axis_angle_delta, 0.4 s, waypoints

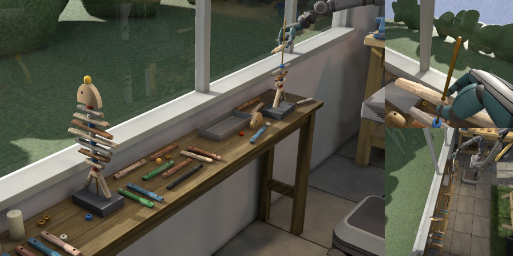R 519 277 321, -5 53 -85, 100 8 0, 10, tips 13 23 104, 13 54 105, 5 37 55. Base. Camera -591 2238 957, 58 -70 -42, -77 -64 0

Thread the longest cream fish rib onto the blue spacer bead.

position: 0.0 0.0 -6.8; rotation: 0.21 -0.19 0.96 0.5; gripper: 0.0; thumb: 0.0 0.5 -0.1; index: 0.0 -0.5 -0.2; middle: 0.0 0.0 0.0
base: 0.0 0.0 0.0
